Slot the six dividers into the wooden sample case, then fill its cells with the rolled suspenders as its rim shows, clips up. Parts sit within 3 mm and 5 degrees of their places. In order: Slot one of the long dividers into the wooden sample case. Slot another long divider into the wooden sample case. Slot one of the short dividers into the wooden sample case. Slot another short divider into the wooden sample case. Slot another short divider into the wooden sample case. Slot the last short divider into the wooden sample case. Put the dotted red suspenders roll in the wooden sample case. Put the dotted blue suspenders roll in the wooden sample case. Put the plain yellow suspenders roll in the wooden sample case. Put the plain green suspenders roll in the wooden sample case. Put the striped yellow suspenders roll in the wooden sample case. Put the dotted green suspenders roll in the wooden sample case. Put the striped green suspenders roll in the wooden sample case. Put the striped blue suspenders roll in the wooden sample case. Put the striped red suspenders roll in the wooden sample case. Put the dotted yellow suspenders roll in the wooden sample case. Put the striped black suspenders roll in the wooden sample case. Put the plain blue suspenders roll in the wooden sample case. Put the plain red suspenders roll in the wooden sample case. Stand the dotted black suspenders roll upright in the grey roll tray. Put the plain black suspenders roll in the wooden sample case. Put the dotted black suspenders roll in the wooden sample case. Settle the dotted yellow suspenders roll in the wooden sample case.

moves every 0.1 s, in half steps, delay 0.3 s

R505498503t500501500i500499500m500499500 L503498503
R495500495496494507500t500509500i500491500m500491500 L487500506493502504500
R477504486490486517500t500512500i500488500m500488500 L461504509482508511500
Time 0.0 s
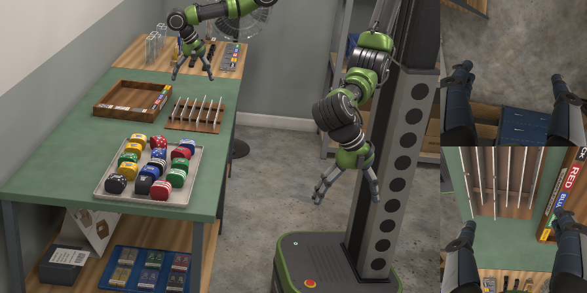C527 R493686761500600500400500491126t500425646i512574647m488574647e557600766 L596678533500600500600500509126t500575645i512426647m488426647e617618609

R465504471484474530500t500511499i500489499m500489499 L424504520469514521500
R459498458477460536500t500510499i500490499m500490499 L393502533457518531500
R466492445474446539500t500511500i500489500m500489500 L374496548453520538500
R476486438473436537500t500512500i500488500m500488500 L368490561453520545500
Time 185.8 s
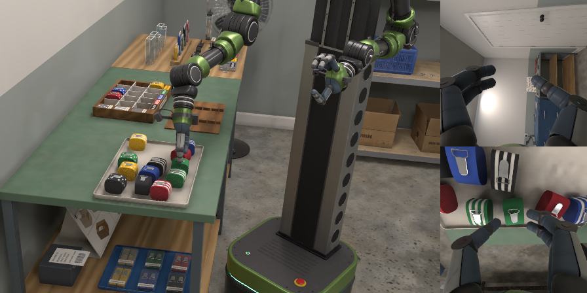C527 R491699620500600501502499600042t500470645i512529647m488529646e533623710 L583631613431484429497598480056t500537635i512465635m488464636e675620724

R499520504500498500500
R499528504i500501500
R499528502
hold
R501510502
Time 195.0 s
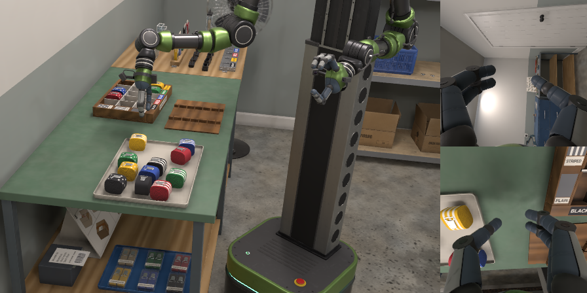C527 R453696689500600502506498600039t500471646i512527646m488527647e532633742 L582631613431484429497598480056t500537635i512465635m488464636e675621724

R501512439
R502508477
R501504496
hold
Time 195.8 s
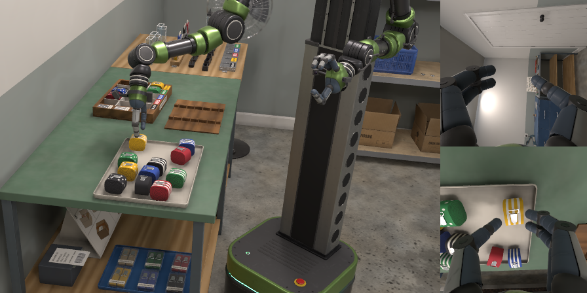C527 R453699659500600502503498600039t500471646i512527646m488527647e521626726 L583631613431484429497598480056t500537635i512465635m488464636e675620724

R502530501i500503500m500503500
R502528501
R502520501
hold
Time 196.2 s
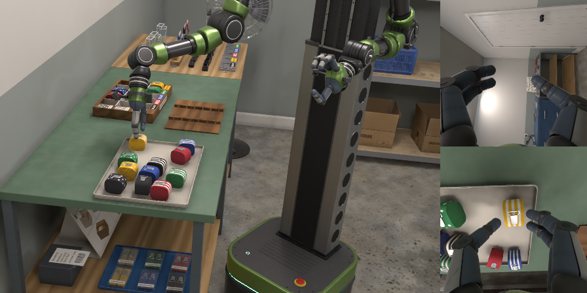C527 R453701659500600502503498600044t500469646i512530646m488530647e521626726 L582631613431484429497598480056t500537635i512465635m488464636e675621724

hold
hold
hold
Rt500505500i500495500m500495500
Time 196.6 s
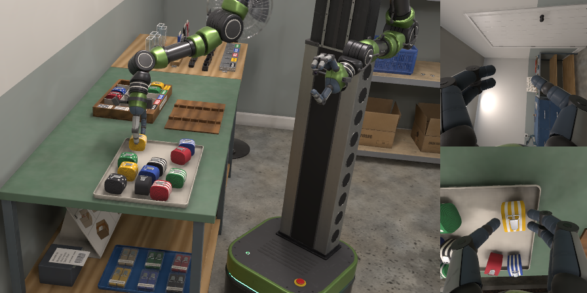C527 R453705659500600501503499600045t500468646i512531646m488531647e520625726 L582631613431484429497598480056t500537635i512465635m488464636e675621724

R500500500
Rt500505500i500495500m500495500
Rt500505500i500495500m500495500
Rt500505500i500495500m500495500
R502494501t500503499i500498499m500498499
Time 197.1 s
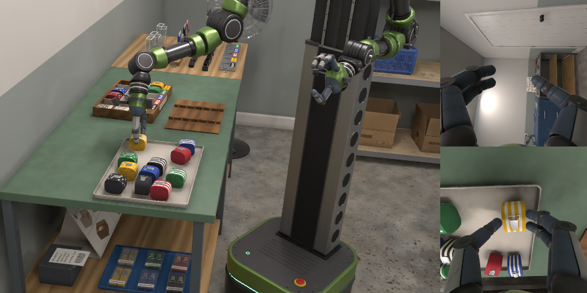C527 R453705659500600501503499600038t500472646i512527646m488527647e520625726 L582631613431484429497598480056t500537635i512465635m488464636e675621724

R502472501t500507497i500495498m500495498
R502446506t500510497i500493498m500493498
R499418532t500510497
R496406566500502500500i500492498m500492498
R489422615
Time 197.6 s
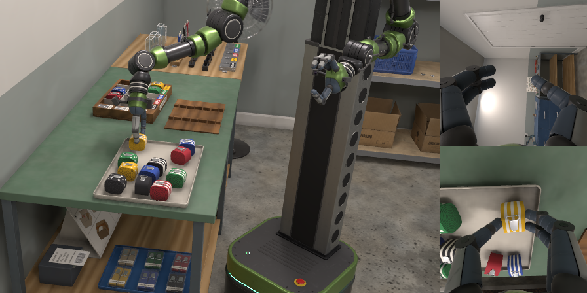C527 R453704659500600501503499600034t500474646i512526646m488526647e520625726 L582631613431484429497598480056t500537635i512465635m488464636e675621724

R486450654500504500500
R483478680500504500500
R483492688500504500500
R481498688502506499500
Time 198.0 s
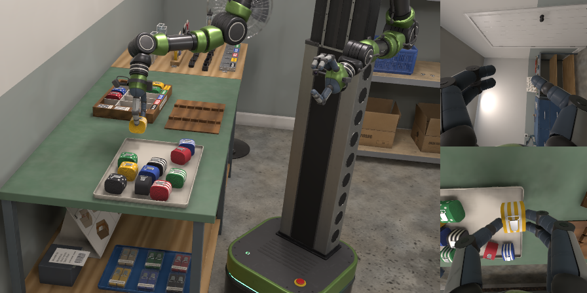C527 R452690668500600501504499600033t500475645i512526646m488526646e525629732 L582631613431484429497598480056t500537635i512465635m488464636e675620724

R481500688
R481500688502506499500
R484500690
R482498690502506499500
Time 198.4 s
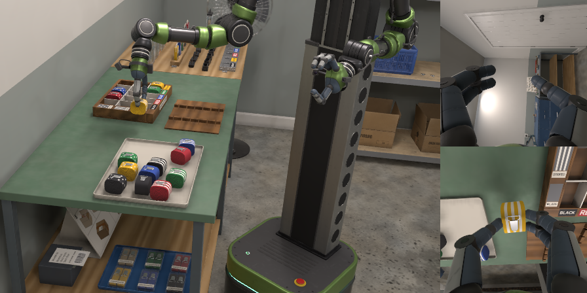C527 R449688698500600500506500600033t500475645i512526646m488526646e532633744 L582631613431484429497598480056t500537635i512465635m488464636e675621724

R482500690
R482500690502506499500
R482500690
R482500690502504499500
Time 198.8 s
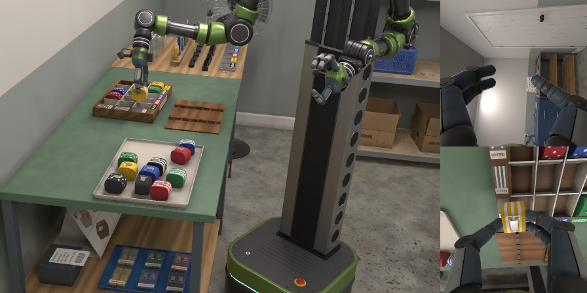C527 R446688730500600501509499600033t500475645i512526646m488526646e534634752 L582631613431484429497598480056t500537635i512465635m488464636e675621724

R483504686502504499500
R485508665
R487510637
R494512587
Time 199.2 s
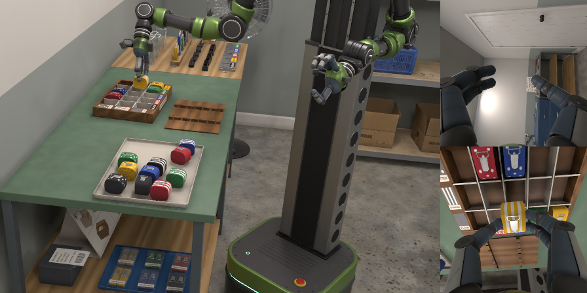C527 R443688762500600501512499599033t500475645i512526646m488526646e529633760 L582631613431484429497598480056t500537635i512465635m488464636e675621724

R498510542
R501506512
hold
hold
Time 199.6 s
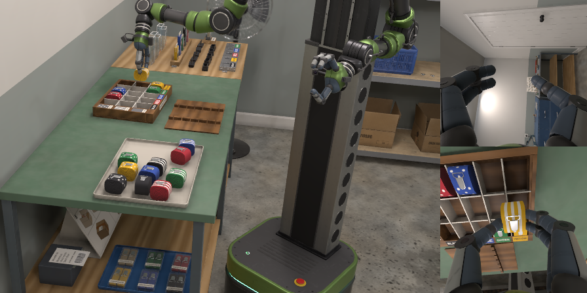C527 R440690787501600501514499599033t500475645i512526646m488526646e521629769 L582631613431484429497598480056t500537635i512465635m488464636e675621724

hold
hold
R502520499502502501500
R501542498
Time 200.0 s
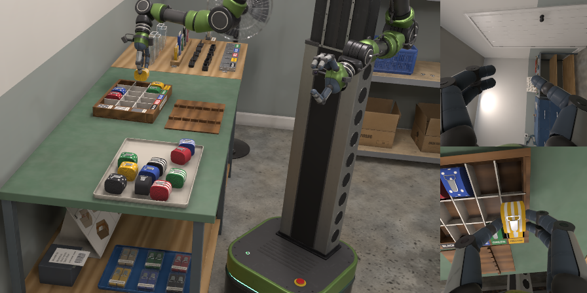C527 R440691788500600502514498599033t500475645i512526646m488526646e521628770 L582631613431484429497598480056t500537635i512465635m488464636e674621724

R503558497
R501558498502500499500
R502544499
R502530499
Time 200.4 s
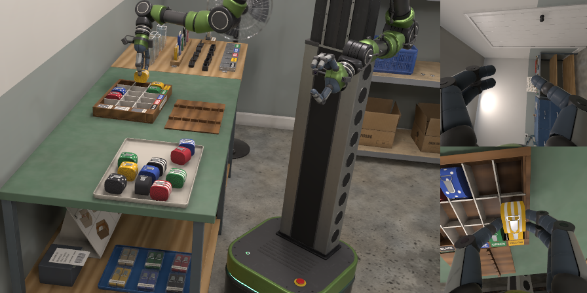C527 R440694788500600502514498599033t500475645i512526646m488526646e521629770 L582631613431484429497598480056t500537635i512465635m488464636e675621724

R502514499
R502506499
hold
hold
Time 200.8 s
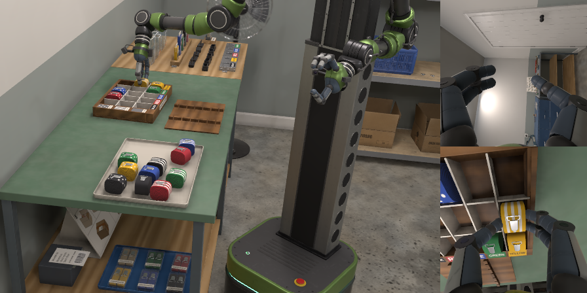C527 R440702788501600503514497599033t500475645i512526646m488526646e519628770 L582631613431484429497598480056t500537635i512465635m488464636e675621724

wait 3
Rt500504499i500496499m500496499
Rt500499500i500499500m500499500
Rt500499500i500502500m500502500
Rt500498500i500503500m500503500
Rt500498500i500503500m500503500
Ri500502500m500502500
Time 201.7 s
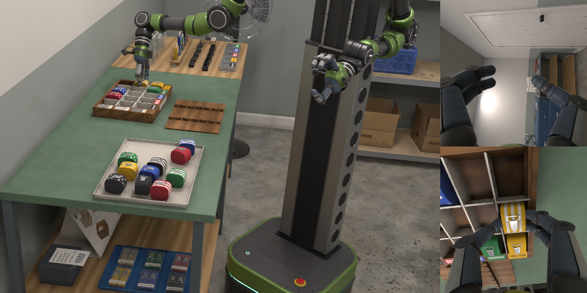C527 R440703788501600503514497599035t500474645i512526646m488526646e519628770 L582631613431484429497598480056t500537635i512465635m488464636e674621724

Rt500498500i500501500
Rt500498500
R502496499
R504490499
R504478499
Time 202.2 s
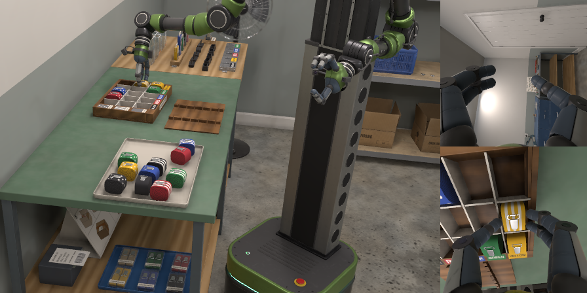C527 R440703788501600503514497599041t500471645i512529646m488529647e519628770 L582631613431484429497598480056t500537635i512465635m488464636e675621724

R504466499
R505460482
R507458452
R513464407
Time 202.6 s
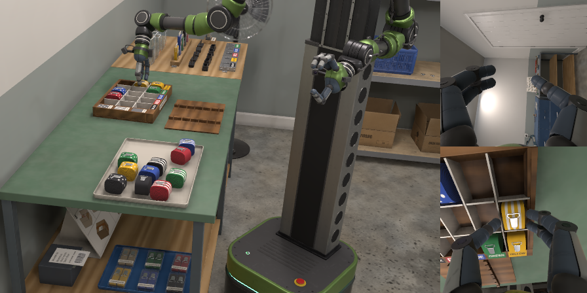C527 R440701788501600503514497599042t500470645i512529646m488529647e520628770 L582631613431484429497598480056t500537635i512465635m488464636e675621724

R517474364500498500500
R523486333498496501500
R523492319498496501500
R523494312498496501500
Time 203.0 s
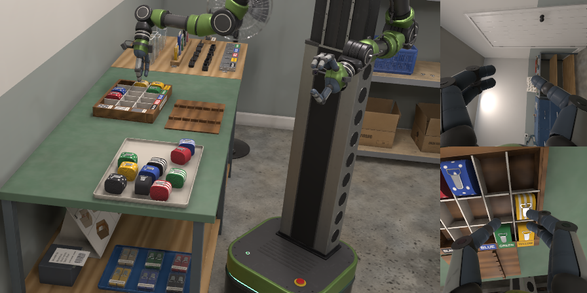C527 R441695779501600503514497599042t500470645i512529646m488529647e523630767 L582631613431484429497598480056t500537635i512465635m488464636e674621724

R523494312498496501500
R523494312498496501500
R524496314496494501500
R524496314
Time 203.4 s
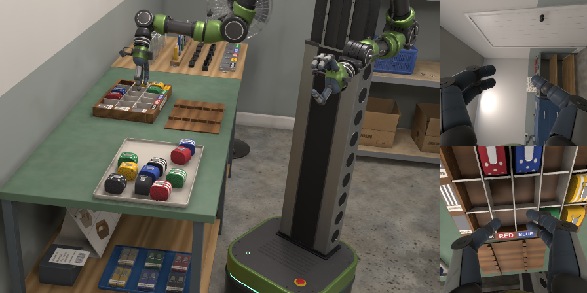C527 R444694748500600504512496599042t500470645i512529646m488529647e531634757 L582631613431484429497598480056t500537635i512465635m488464636e675621724

R526496314496494501500
R525496312
R523496312498496501500
R521496313498496501500
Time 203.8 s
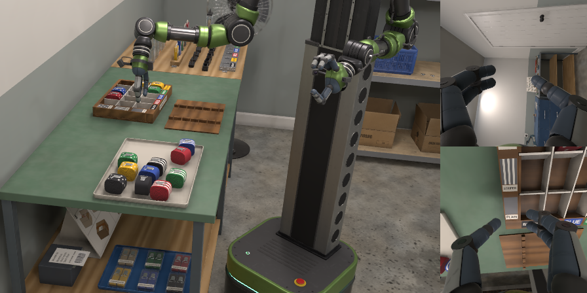C527 R447693717500600503509497600042t500470645i512529646m488529647e534634750 L582631613431484429497598480056t500537635i512465635m488464636e675621724

R521496313498496501500
R521498326496496501500
R519500347
R516504389
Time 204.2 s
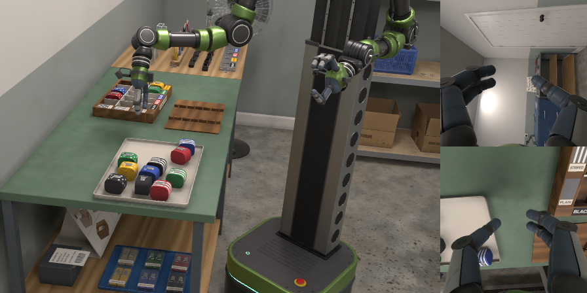C527 R451693685500600503506497600042t500470645i512529646m488529647e530633741 L582631613431484429497598480056t500537635i512465635m488464636e675621724

R510506439
R504506478
hold
R501500502
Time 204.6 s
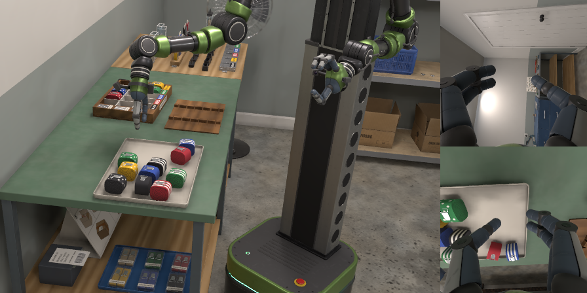C527 R454693660500600502505498600042t500470645i512529646m488529647e524628729 L582631613431484429497598481056t500537635i512465635m488464636e675621724

hold
hold
B501501500
B507505500
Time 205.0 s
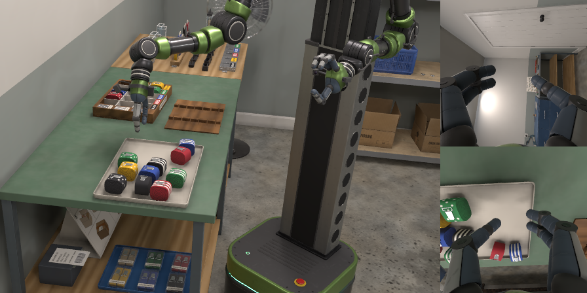C527 R454694659500600501505499600042t500470645i512529646m488529647e523627727 L583631613431484429497598480056t500537635i512465635m488464636e675620724

B519513500
B532522500
B542528500
B546531501
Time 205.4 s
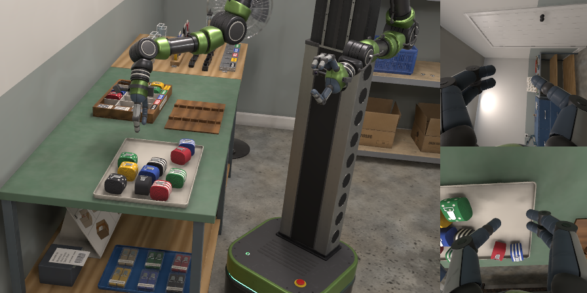C527 R454694657500600501505499600042t500470645i512529646m488529647e523627726 L582631612431484429497598480056t500537635i512465635m488464636e675621723

B544530501
B537525500
B526517500
B512508500
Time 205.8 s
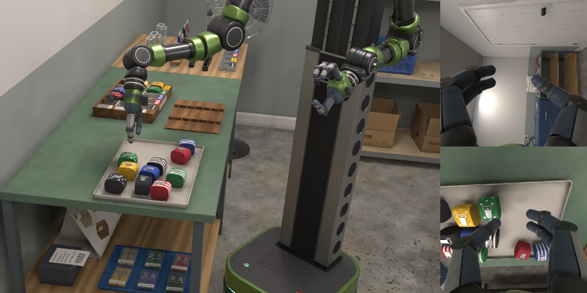C527 R451694634500600501505499600042t500470645i512529646m488529647e521627707 L580631589432484429497598481056t500537635i512465635m488464636e672621703

hold
hold
hold
hold
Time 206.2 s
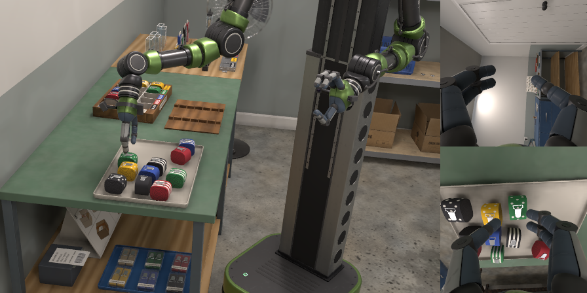C527 R450694622499600502505498600042t500470645i512529646m488529647e520628693 L579632577431484429497598481056t500537635i512465635m488464636e671620690

hold
hold
hold
hold
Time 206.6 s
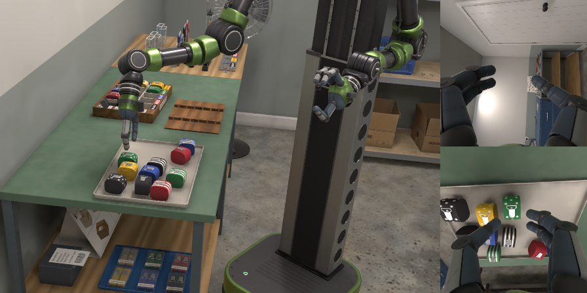C527 R450694625500600501505499600042t500470645i512529646m488529647e519627693 L579631579431484429497598480056t500537635i512465635m488464636e671621690

hold
hold
hold
hold
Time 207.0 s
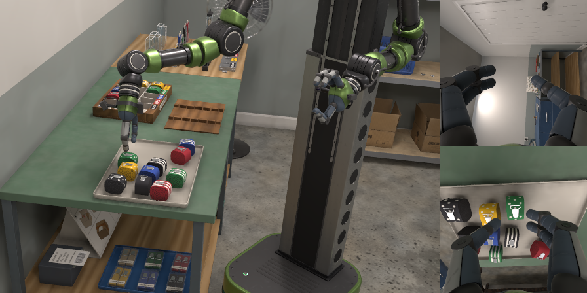C527 R450694623500600501505499600042t500470645i512529646m488529647e520627693 L579631578431484429497598480056t500537635i512465635m488464636e671620689

R501516498
R502530499
R502530501
R501520502
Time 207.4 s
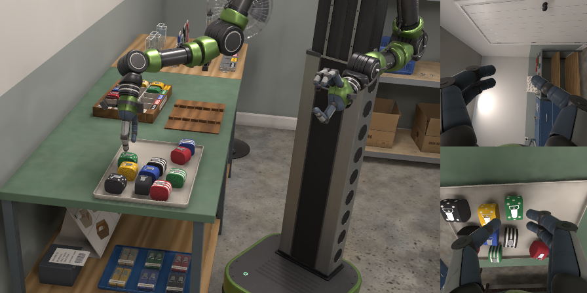C527 R450694624500600501505499600042t500470645i512529646m488529647e519627693 L579631578431484429497598480056t500537635i512465635m488464636e671621689

hold
hold
hold
hold
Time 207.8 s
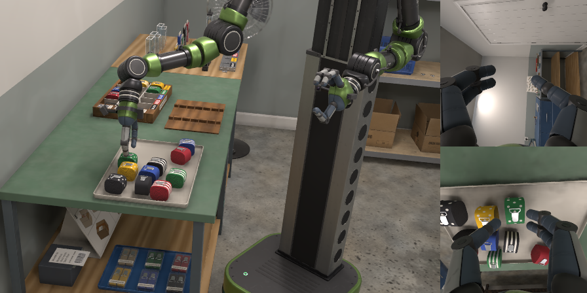C527 R450699624500600501505499600042t500470645i512529646m488529647e519627692 L579631578431484429497598480056t500537635i512465635m488464636e671620690

R501512504500504500500
R500526506500508500500
R500534506
R499532504
R501520502
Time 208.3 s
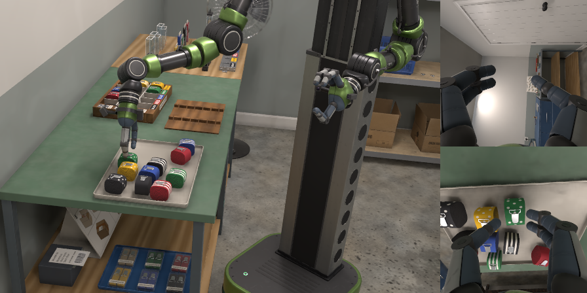C527 R450700624500600501506499600042t500470645i512529646m488529647e518627692 L579631578431484429497598480056t500537635i512465635m488464636e671621689

hold
hold
hold
Rt500504500i500496500m500496500
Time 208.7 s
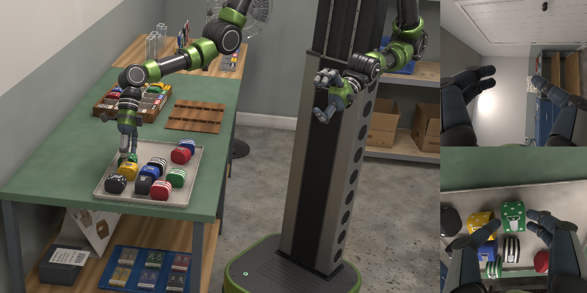C527 R449705624500600501508499600042t500470645i512529646m488529647e518626691 L579631578431484429497598480056t500537635i512465635m488464636e671621689

Ri500495500m500495500
R500500500t500505500m500495500
Rt500504500i500495500m500495500
Rt500502500i500499500m500498500
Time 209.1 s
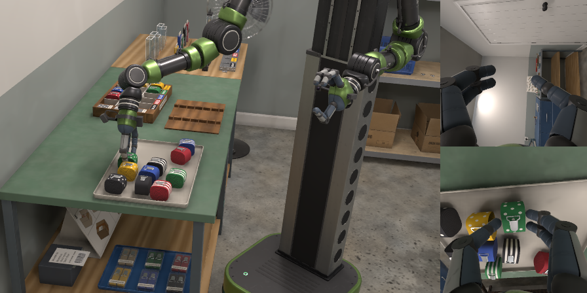C527 R450705624500600501508499600039t500472645i512527646m488528647e518626692 L579631578431484429497598480056t500537635i512465635m488464636e671621689

R502500501t500505499i500496499m500496499
Rt500509497i500493498m500493498
hold
Rt500510497i500492498m500492498
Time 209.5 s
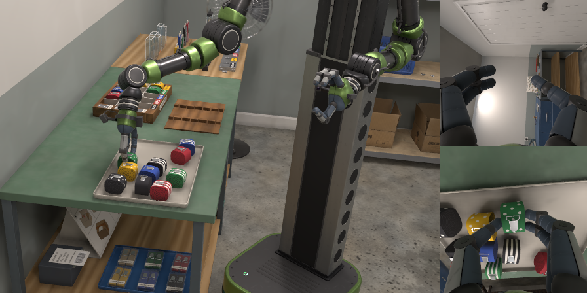C527 R449705624500600501508499600035t500473646i512526647m488526647e517626691 L579631578431484429497598480056t500537635i512465635m488464636e671621689

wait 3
R501496502
R502478501
R502456501
R502428501
